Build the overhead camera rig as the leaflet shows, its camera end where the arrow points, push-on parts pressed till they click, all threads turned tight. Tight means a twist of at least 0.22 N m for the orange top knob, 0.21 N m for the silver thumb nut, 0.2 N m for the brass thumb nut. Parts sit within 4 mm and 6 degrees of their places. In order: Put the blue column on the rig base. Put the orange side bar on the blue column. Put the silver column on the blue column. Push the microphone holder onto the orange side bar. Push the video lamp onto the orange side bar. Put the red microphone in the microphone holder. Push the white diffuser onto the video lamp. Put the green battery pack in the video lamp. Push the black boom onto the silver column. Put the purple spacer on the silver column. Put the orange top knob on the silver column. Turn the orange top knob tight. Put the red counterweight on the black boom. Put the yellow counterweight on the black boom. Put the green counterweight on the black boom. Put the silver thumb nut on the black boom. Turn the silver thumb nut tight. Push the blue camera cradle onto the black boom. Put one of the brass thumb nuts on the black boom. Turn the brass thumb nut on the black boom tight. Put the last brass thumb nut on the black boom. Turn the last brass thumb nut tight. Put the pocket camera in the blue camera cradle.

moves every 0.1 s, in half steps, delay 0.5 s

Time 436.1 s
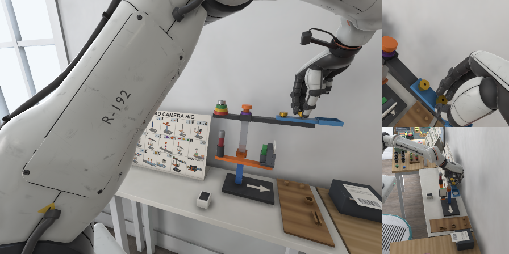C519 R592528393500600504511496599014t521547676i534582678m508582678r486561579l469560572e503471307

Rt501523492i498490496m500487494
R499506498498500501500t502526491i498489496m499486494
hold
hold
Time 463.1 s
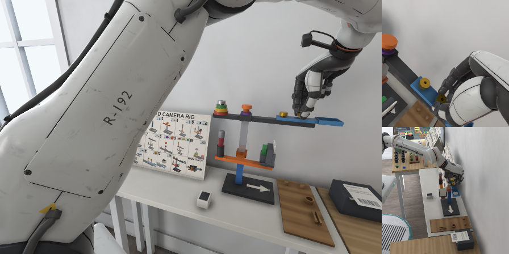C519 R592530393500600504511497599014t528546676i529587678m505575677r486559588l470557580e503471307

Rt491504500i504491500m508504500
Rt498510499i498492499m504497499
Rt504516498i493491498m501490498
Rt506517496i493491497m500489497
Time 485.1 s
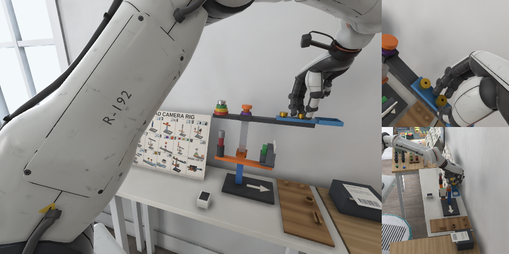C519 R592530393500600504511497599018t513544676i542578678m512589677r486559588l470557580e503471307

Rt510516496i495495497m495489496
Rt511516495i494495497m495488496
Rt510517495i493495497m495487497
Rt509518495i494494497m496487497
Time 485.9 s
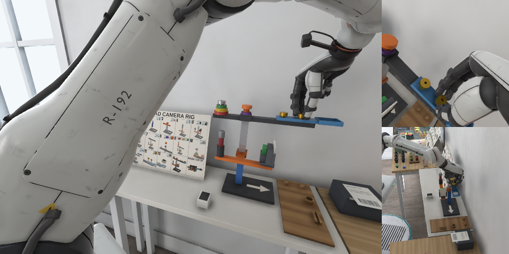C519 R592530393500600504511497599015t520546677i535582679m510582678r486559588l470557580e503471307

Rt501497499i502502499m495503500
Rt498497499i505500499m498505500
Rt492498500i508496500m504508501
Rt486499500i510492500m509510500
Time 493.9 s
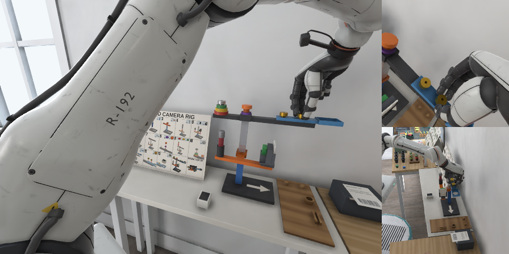C519 R592530393500600500511500599018t521545676i534584678m509584678r486557593l470555584e503472308

R497496500502528499500t504534487r499501496l500500497
R497496500500528500500r500501496l500501497
R497496500499528498500t506534487i497484494r500501496l500501497
R499496498500528497500t507533487i497485494l500501497
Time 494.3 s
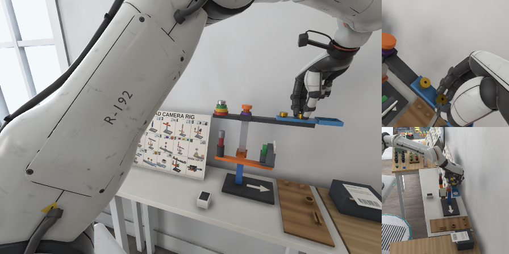C519 R592530392500600500516500599014t521548676i534584678m508582677r486557587l470557579e503471308

R498496497500528497500t508526491i498489496m499488495r499502498l500501498
R500496497499526498500
R499496498499528498500t510529490i497488496m499485494r499502499
R500496497500528497500t512532488i496487495m499483492r500502499
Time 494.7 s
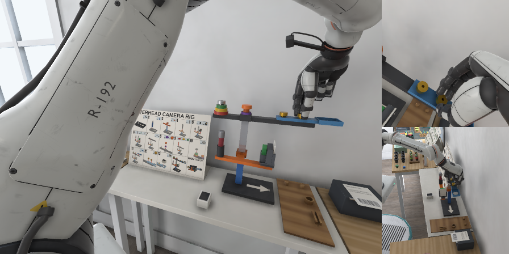C519 R592530393499600501533500594013t518548676i534583677m509582677r486558583l470558575e497468306

R500494497502528499500t513534487i496486495
R500496497500522500500t514534487i496486494m498482491
R500496497499514498500
R500496497499510498500
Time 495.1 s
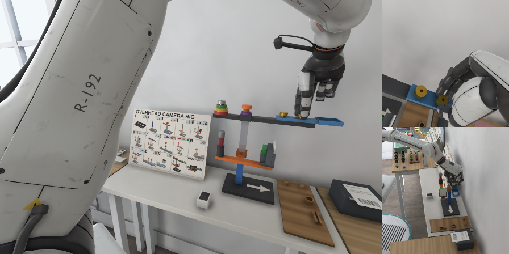C519 R592530393500600500552500585013t516548675i534581677m509583678r486559580l469559572e492465305

R499498498500500500500
Rt516534486
R500498497
hold
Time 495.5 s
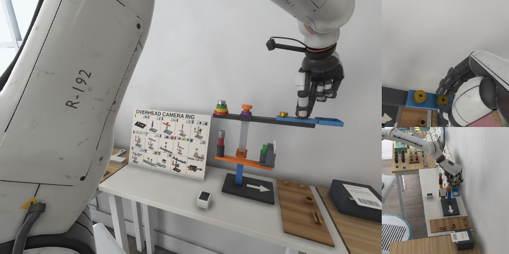C519 R591530393500600501568499573012t515548675i534581677m509583678r486561579l469559572e488463304

hold
Rt514529490i497487495m499485493
R500500497t506512497i499495498m500493497
R500498497t500499500i500501500m501500500
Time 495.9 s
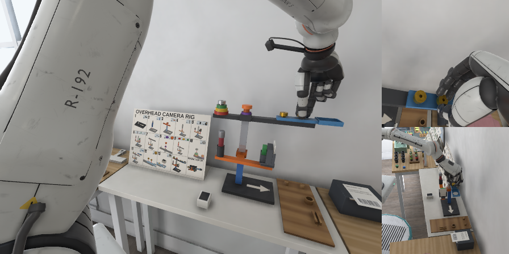C519 R591530393500600501568499573012t515548675i534581677m508583678r486561579l469559572e488463304

R500494497m500501500
R500488497t500499500i500502500m500502500
R498482497t501499500i500502500m499502500
R493474495500504500500t501497500i500504500m500505500r500500501l500500501
R487472493501508502500t503491500i499511500m500510500r500499502l500499502
R479476489501516502500t504486501i500516501m501515500r500497509l501497507
R473482485501524502500t504486501i500516501m501514500r500498506l501498505
R465490482504528502500r500496506l501498507
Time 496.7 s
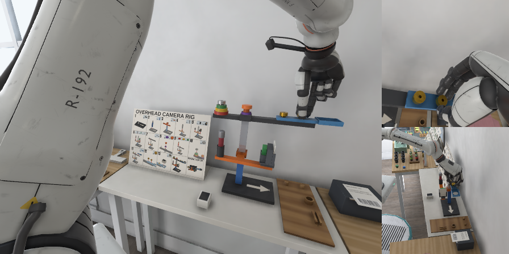C519 R592530393500600501568499573018t516546676i534584677m508585678r486561579l469559572e488463304

R461492477504532502500m500504500r500498505l501499506
R459494477502534503500
R458496479502536503500r500500503
R460498478502534503500r500501502l500500501
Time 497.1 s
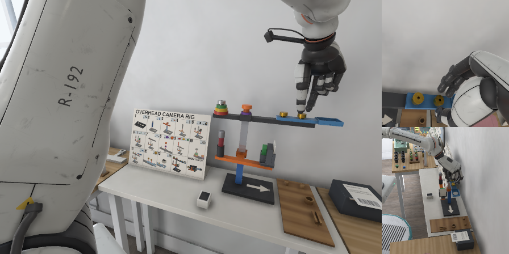C519 R590525392500600501572499570031t518540676i534591677m508593678r486560581l469559574e485461302

R459498477501534502500r500501502l500500501
R459500477501534502500
R457500478502534503500
R457504478502534503500
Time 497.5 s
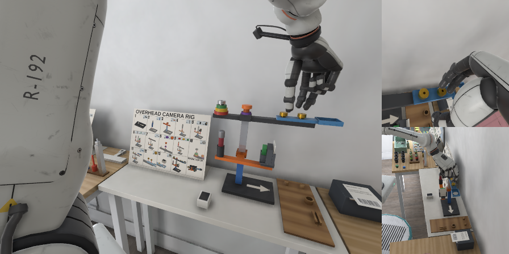C519 R582523387499600505587499549054t521529677i534604678m509604678r486556591l470556583e476458297

R457510478501536502500
R459520477501536502500
R460530478504534502500
R460550478504532502500
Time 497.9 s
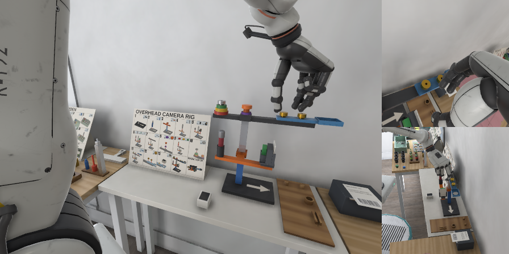C519 R574523384499600508596498527055t521528677i534604678m509604678r486557593l470556584e468456292

R461570480501532502500
R465588482501530502500
R469598483501526502500
R470600485501524502500
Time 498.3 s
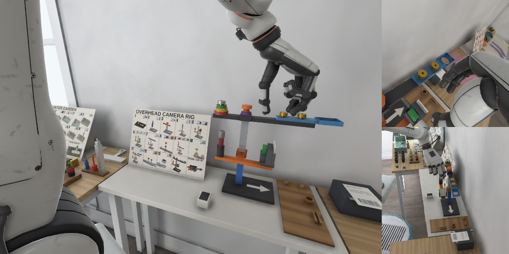C519 R564525379502599512600499497055t521528677i534604678m509604678r486557593l470556585e462455288

R473594488501522502500
R484568502501516502500
R495540514500510500500
R502514519
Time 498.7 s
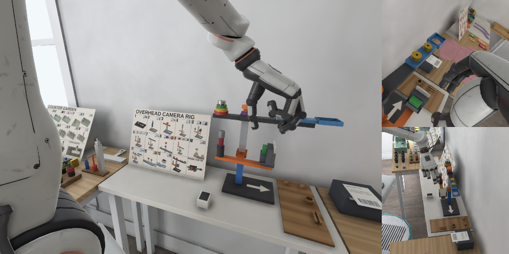C519 R556539375505599515596499473055t521528677i534604678m509604678r486557593l470556585e460455287

R505504516
hold
hold
hold
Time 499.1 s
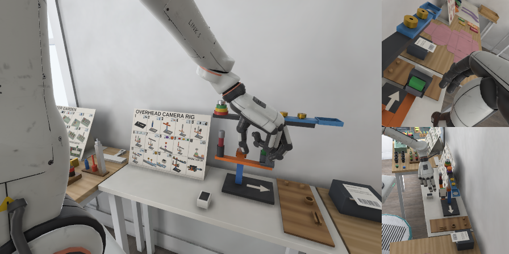C519 R551557372507599515591500459055t521528677i534604678m509604678r486557593l470556585e463455292

hold
R501498502
R502498506
R502498506
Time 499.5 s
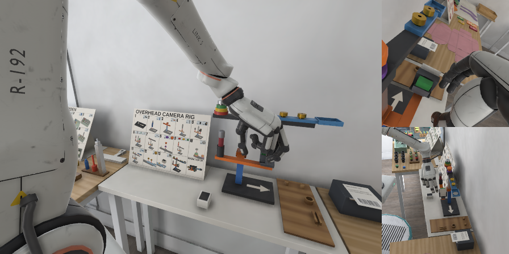C519 R552560376507599515590500457055t521528677i534604678m509605678r486557593l470556585e466456296

hold
R501498502
hold
hold
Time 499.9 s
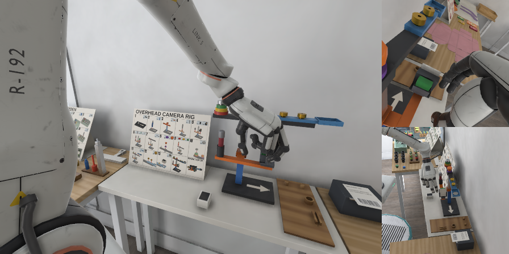C519 R552560376507599515590500457055t521528677i534604678m509605678r486557593l470556585e466456296

R500498500
hold
hold
Ri500500499
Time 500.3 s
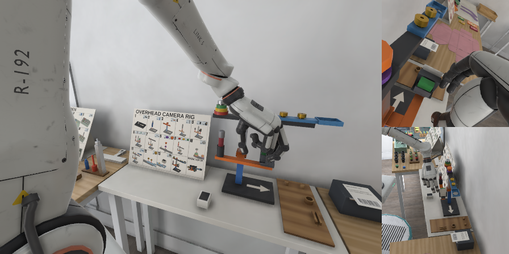C519 R553560378507599515590500457055t521528677i534604678m509605678r486557593l470556585e466456297

hold
R500500500
R501500502
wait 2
R499498498
Ri500499501
R498498494
